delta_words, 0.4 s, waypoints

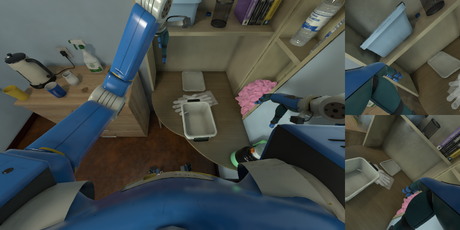R 398 424 259, 0 100 0, -10 0 99, 96, tips 15 -12 123, 21 106 124, 4 106 125. L -40 294 490, 0 100 0, 10 0 -99, 96, tips 15 12 123, 21 -106 124, 4 -106 125. Base. Camera 749, 0 86 51, 100 0 0

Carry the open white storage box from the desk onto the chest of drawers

R right 3 down 1 tipaway 0 L right 3 up 1 tipaway 0 B514539460
